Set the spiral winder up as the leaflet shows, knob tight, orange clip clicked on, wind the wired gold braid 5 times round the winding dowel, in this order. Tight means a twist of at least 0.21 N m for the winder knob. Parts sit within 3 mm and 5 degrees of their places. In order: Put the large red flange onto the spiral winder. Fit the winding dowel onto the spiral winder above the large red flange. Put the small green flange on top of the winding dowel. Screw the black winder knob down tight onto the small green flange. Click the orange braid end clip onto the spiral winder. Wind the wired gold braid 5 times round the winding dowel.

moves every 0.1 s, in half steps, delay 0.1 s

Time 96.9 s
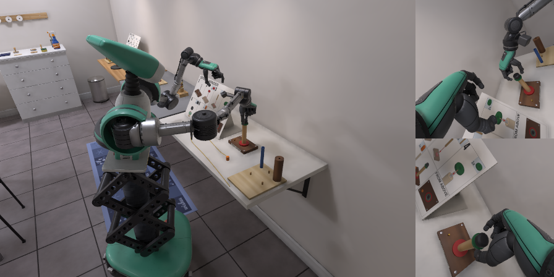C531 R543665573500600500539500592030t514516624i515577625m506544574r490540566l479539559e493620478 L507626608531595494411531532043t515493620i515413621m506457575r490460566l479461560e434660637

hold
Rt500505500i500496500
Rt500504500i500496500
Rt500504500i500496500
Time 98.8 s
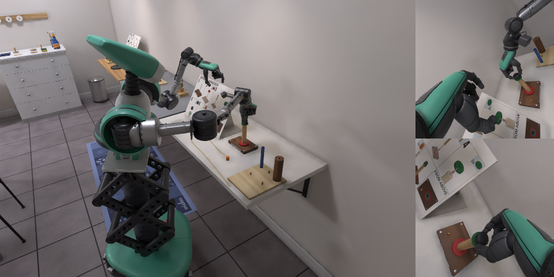C531 R543665573500600500545500589013t515527624i515567625m507544566r491540558l479539553e493619477 L507626608531595494410531532043t515493620i515413621m506457575r490460566l479461560e434660637

R500498500500536500500e499474498
R501498502500536500500m500501498r500501499l500501499
R501498502500536500500
R500498500500538500500
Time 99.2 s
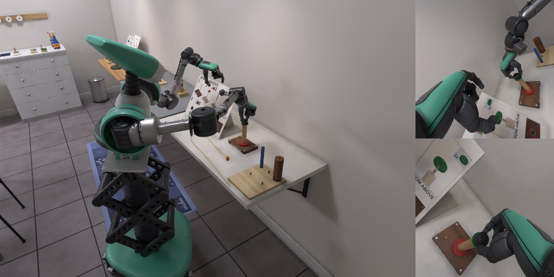C531 R543666573500600500566500575013t512527624i515566625m507544563r490541557l479541552e493614477 L507626608531595494411531532043t515493620i515413621m506457575r490460566l479461560e434660637

R502498499499538498500t508535485r500501499l500501499
R502498499499536498500
R502498499500536500500
R502498499500538500500t510535485i506469486r499502499e493482522
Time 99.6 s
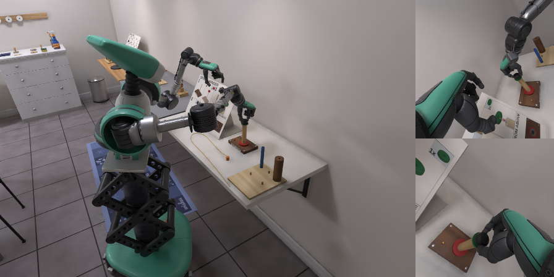C531 R543666573500600499583500556013t511527624i515566625m507545563r490542556l478542551e492612480 L507626608531595494411531532043t515493620i515413621m506457575r490460566l479461560e434660637

R502498499500536500500
R500496500500526500500
R500496500500518500500
R500498500499514498500
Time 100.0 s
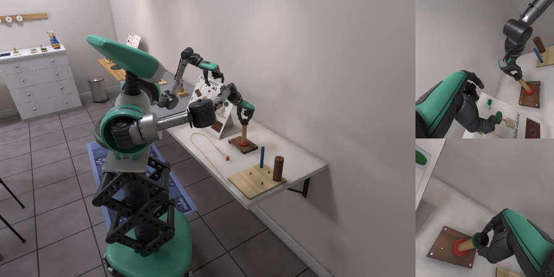C531 R543666573500600500593500536014t512527624i515566625m507545563r490543556l478542551e491609483 L507626608531595494411531532043t515493620i515413621m506457575r490460566l479461560e434660637

R499496498499514498500
R499496498500512500500
R500498500500512500500t511536485i506469487
R499496498500514500500e498508508
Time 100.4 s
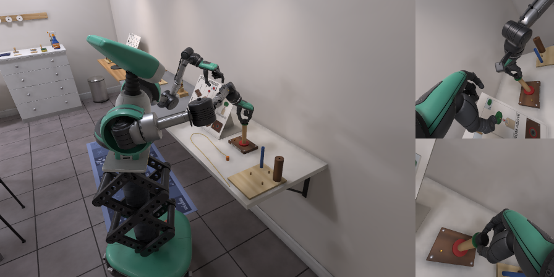C531 R543666573500600500596500528013t511527624i515566625m507545563r490543556l478542551e491609485 L507626608531595494410531532043t515493620i515413621m506457575r490460566l479461560e434660637

R499496498500514500500
R500498500500514500500
R500498500500512500500e498508508
R499496498500512500500
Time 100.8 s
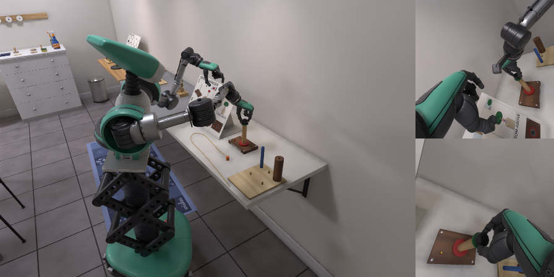C531 R543666573500600500598500519013t511527624i515566625m507545563r490543556l478542551e491611487 L507626608531595494411531532043t515493620i515413621m506457575r490460566l479461560e434660637

R499498498500514500500t513536485
R500498500500514500500e497508509
R500496500500514500500
R500498500500514500500e497512509
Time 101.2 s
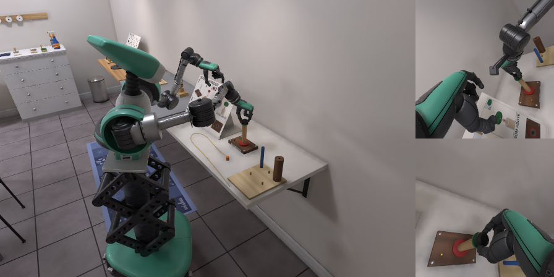C531 R543666573500600500599500511014t512527624i515566625m507545563r490543556l478542551e490613489 L507626608531595494410531532043t515493620i515413621m506457575r490460566l479461560e434660637

R500500500500496500500e502502499
Re502494492
hold
hold
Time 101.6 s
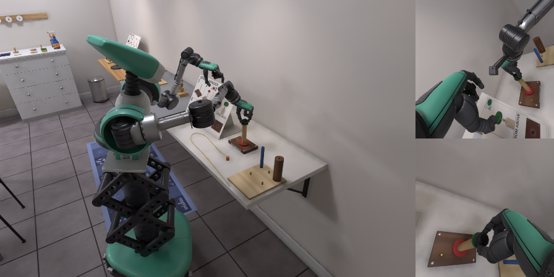C531 R543666573500600500599500512014t513527624i515566625m507545563r490543556l478542551e491612488 L507626608531595494411531532043t515493620i515413621m506457575r490460566l479461560e434660637

hold
R498498501500504500500
R498498501500512500500
R500498500500518500500e496510515
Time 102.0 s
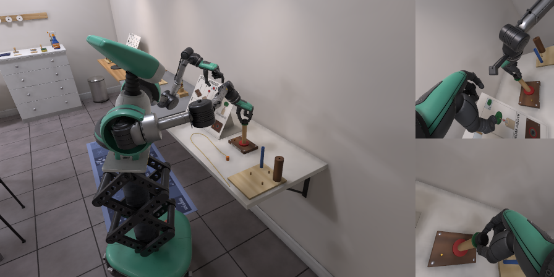C531 R543666573500600500600500509014t513527624i515566625m507545563r490543556l478542551e490612489 L507626608531595494410531532043t515493620i515413621m506457575r490460566l479461560e434660637

R500498500500520500500t513537484i506470487
R498498501500520500500e494512516
R498498501500520500500
R500498500500520500500e494514519
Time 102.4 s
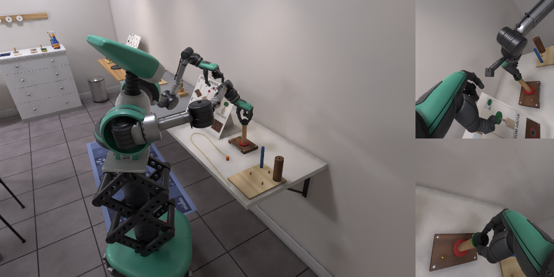C531 R543666573500600500600500496014t513527624i515566625m507545563r490543556l478542551e490615492 L507626608531595494410531532043t515493620i515413621m506457575r490460566l479461560e434660637

R500500500500492500500e502494492
R499500498500486500500e504490485
hold
hold
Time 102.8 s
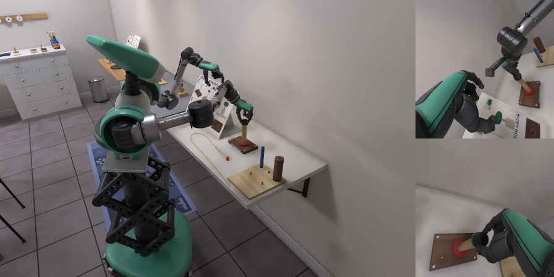C531 R543666572500600500600500500014t515527624i515566625m507545563r490543556l478542551e490614491 L507626608531595494411531532043t515493620i515413621m506457575r490460566l479461560e434660637

hold
Rt506519494i502484495
Rt501500500i500499500
Rt500499500i500501500
Rt501498500i500501500
Rt501499500i500502500
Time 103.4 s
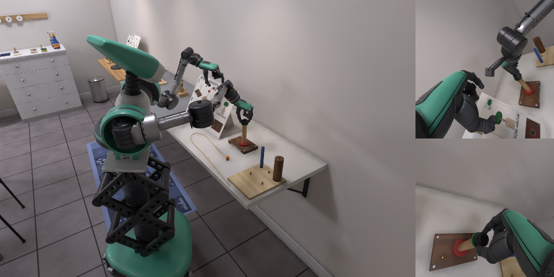C531 R543666573500600500600500500017t514525625i515568625m507545563r490543556l478542551e490614491 L507626608531595494410531532043t515493620i515413621m506457575r490460566l479461560e434660637

Rt501498500i500502500
Rt500491500i500508500m500499504r500498504l500499503
Rt500493500m500499506
Rt500496500i500504500m500500507r500498507l501498506
Rm500500506r500500504l500499504
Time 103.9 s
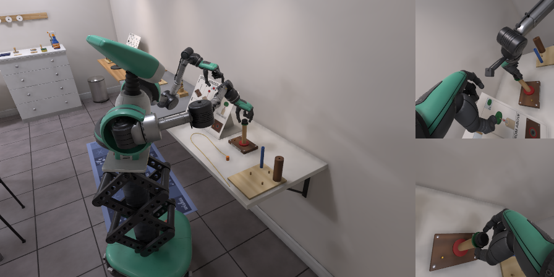C531 R543666573500600500600500499027t515517624i515576625m507544567r490541559l478541553e490614491 L507626608531595494411531532043t515493620i515413621m506457575r490460566l479461560e434660637

Rm500500505r500500504l500500503
Rm500499504l500500502
Rr500500502
Rr500500502
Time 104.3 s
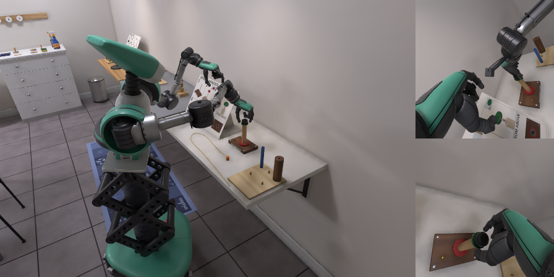C531 R543666573500600500600500499026t515518624i515575625m507543574r490541564l478540558e490614491 L507626608531595494411531532043t515493620i515413621m506457575r490460566l479461560e434660637

Rl501500501
R499488498r500499501
R498468497r500499501
R489460488498494497500t500504500i500497500l500499501
R475472471493484493500t500510499i501491499m500500498r500500499l500500499
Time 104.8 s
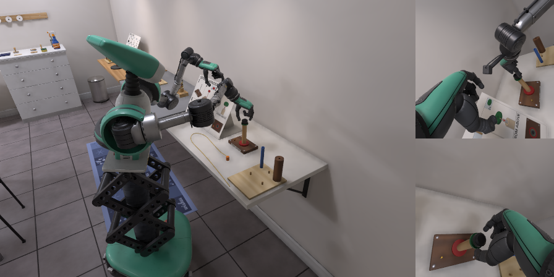C531 R542661572500600500600500501026t515518624i515575625m507543574r490540566l479540559e490612490 L507626608531595494411531532043t515493620i515413621m506457575r490460566l479461560e434660637

R463488457489476491500t500501500i500499500m499500500r501500500l500499501
R454500447488472489500i500502500
R451508444486470490500r500500501
R451510444486470490500e504484429
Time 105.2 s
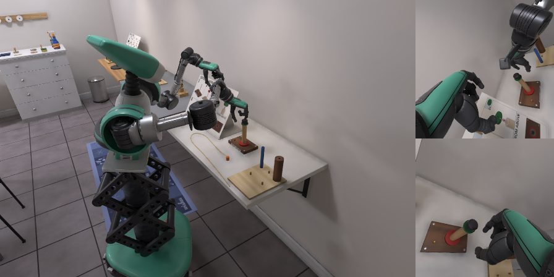C531 R534660561509599492598493520023t515520624i515574625m506543574r491540566l478539560e492609475 L507626608531595494411531532043t515493620i515413621m506457575r490460566l479461560e434660637

R452514448486470490500e501484434
R454520451486468490500
R458528454486470490500
R463534457489474491500
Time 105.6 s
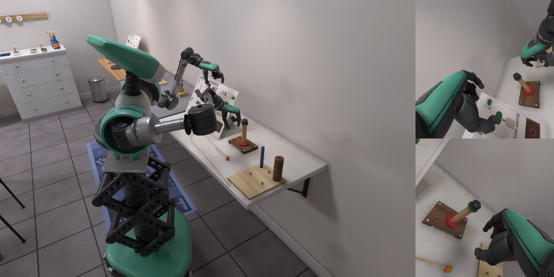C531 R524664551519597485590488542024t515520624i515574625m506543574r490540566l478539560e492607462 L507626608531595494411531532043t515493620i515413621m506457575r490460566l479461560e434660637

R467552462491482494500
R472570466496490498500e500524476
R476584473e501530484
R485588481
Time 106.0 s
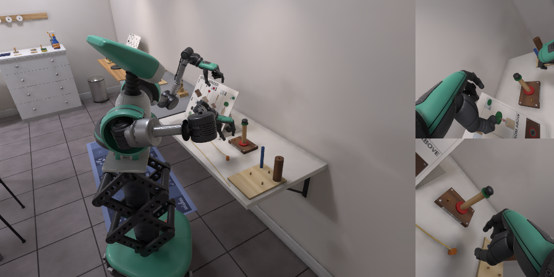C531 R518678544523596484585488550024t515520624i515574625m506543574r490540566l478539560e492612456 L507626608531595494410531532043t515493620i515413621m506457575r490460566l479461560e434660637

R490580490
R493562493
R497536495
R499516498
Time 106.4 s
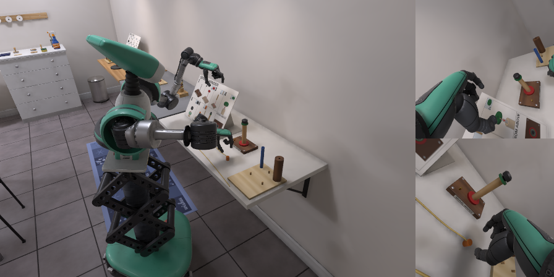C531 R517691542523596484586488550024t515520624i515574625m506543574r490540566l478539560e492619456 L507626608531595494411531532043t515493620i515413621m506457575r490460566l479461560e434660637

hold
hold
hold
R503514498
R506532498e501512509
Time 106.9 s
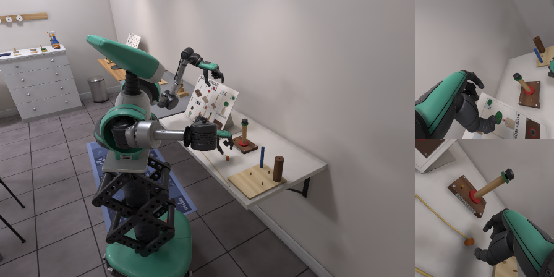C531 R517692542523596484586488550024t515520624i515574625m506543574r490540566l478539560e492620456 L507626608531595494411531532043t515493620i515413621m506457575r490460566l479461560e434660637

R504538499
R503534501
R502532499
R499530498
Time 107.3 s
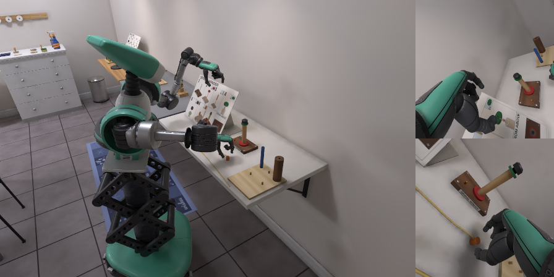C531 R518699542523596484586488550024t515520624i515574625m506543574r490540566l478539560e493624458 L507626608531595494410531532043t515493620i515413621m506457575r490460566l479461560e434660637

R500516500
R500504500
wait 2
Rt500506500i500496500
hold
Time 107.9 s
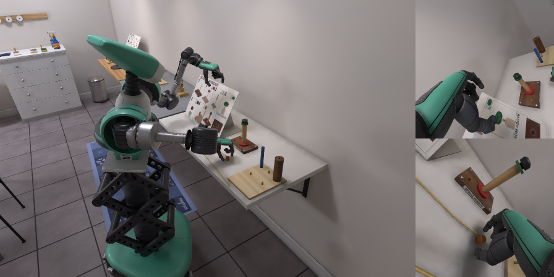C531 R518702542523596484586488550024t515520624i515574625m506543574r490540566l478539560e493625458 L507626608531595494411531532043t515493620i515413621m506457575r490460566l479461560e434660637

Rt500506500i500496500
Rt500505500i500496500
Rt500504500i500496500
Rt500504500i500496500
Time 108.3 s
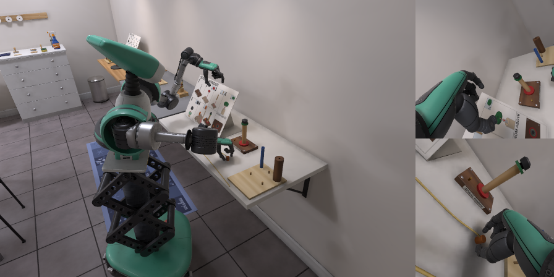C531 R518702542523596484586488550015t515527625i515570625m506543574r490540566l478539560e493625458 L507626608531595494410531532043t515493620i515413621m506457575r490460566l479461560e434660637

Rt500504500i500495500
Rt500504500i500495500
Rt500504500i500495500
Rt500505500i500495500
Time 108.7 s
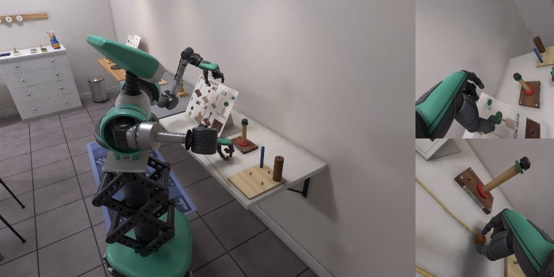C531 R518702542523596484586488550007t515531625i516565625m506543574r490540566l478539560e493625458 L507626608531595494411531532043t515493620i515413621m506457575r490460566l479461560e434660637

Rt500505500i500495500
Rt501506498i501493498
Rt502519492i503480492m500501498r500500497l501501498
Rt504531485i506469485m501500497
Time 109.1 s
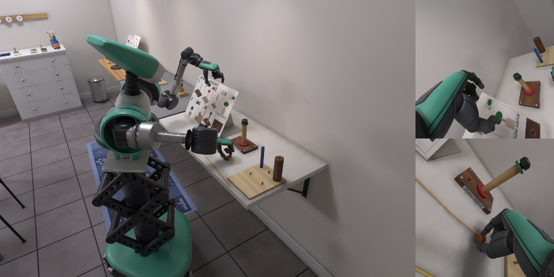C531 R518702542523596484586488550004t515533625i516562626m506543574r490540566l478539560e493625458 L507626608531595494411531532043t515493620i515413621m506457575r490460566l479461560e434660637

R501490504t504535483i506467483r500500497l501501497
R504468512m500500497r500500497l501500497
R504452524m500500497r500500497e503472515
R504448534500496500500m500500497r500500497l500500498
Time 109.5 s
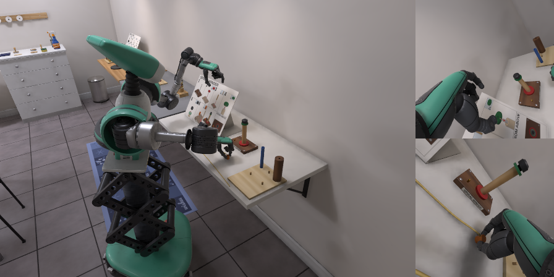C531 R518698543523596484586488550002t515535624i516561625m506543570r490540562l479540556e493622459 L507626608531595494410531532043t515493620i515413621m506457575r490460566l479461560e434660637

R501454548500486500500i506467483m500500497r500500497l500500498
R499468559500474500500
R496482568500464500500m500500497r500501497l500501498
R497490573500462500500e500490532
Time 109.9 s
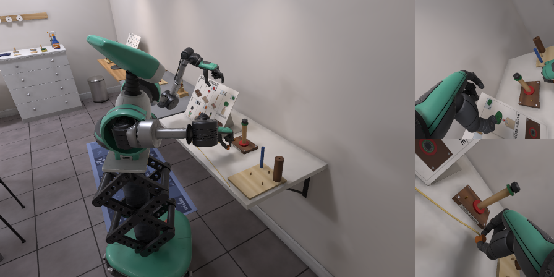C531 R519690554525596487578488561002t515535624i516561625m506544567r490540559l479540554e493619465 L507626608531595494410531532043t515493620i515413621m506457575r490460566l479461560e434660637

R498496574500462500500m500500497l500501498e500492539
R499502576500462500500e498500540
R507508570500466500500m500501498r500501499l500501499e498508540
R520504564502474499500e497506541
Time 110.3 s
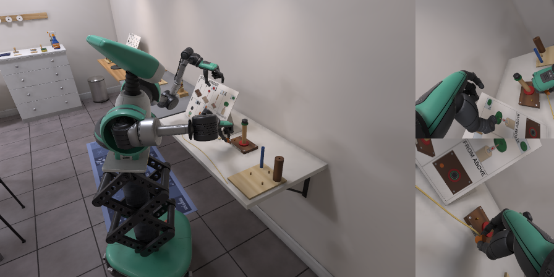C531 R519690570527596493559489580002t515535624i516561625m507544564r490541557l478541552e493618474 L507626608531595494410531532043t515493620i515413621m506457575r490460566l479461560e434660637

R532506550502484499500
R543504541r499501499l500501499
R545504530
R536502521
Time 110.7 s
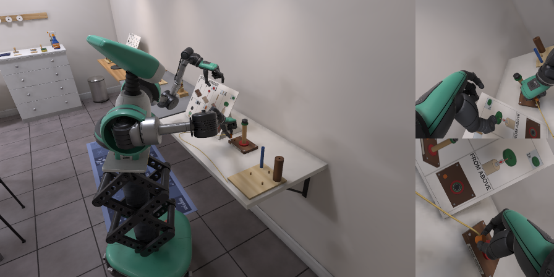C531 R527691580528596496551488585003t515535624i516561625m507545563r490542556l478542551e493621481 L507626608531595494410531532043t515493620i515413621m506457575r490460566l479461560e434660637

R524500513
R509500506
hold
hold
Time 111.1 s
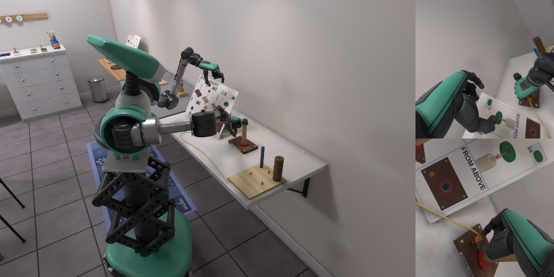C531 R531691583528596497551488585003t515535624i516561625m507545563r490543556l478542551e492622483 L507626608531595494410531532043t515493620i515413621m506457575r490460566l479461560e434660637

hold
R499502496
R498506494
R498510494
R498510497
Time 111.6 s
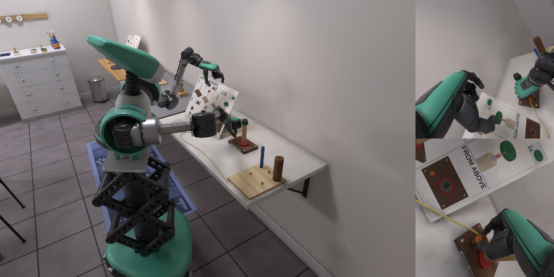C531 R531692582529596497551488585003t515535624i516561625m507545563r490543556l478542551e492622482 L507626608531595494410531532043t515493620i515413621m506457575r490460566l479461560e434660637

R499510498
R500510500
R500512500
R500512500
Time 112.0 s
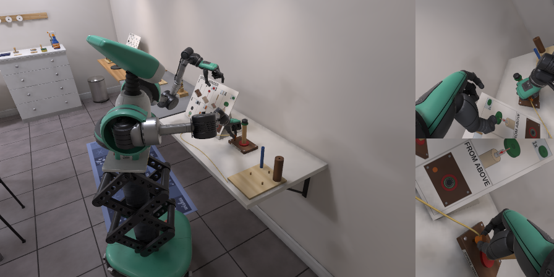C531 R531695582528596497551488585003t515535624i516561625m507545563r490543556l478542551e492624483 L507626608531595494411531532043t515493620i515413621m506457575r490460566l479461560e434660637

R500512500
R499512498
R499510498
Re499496503
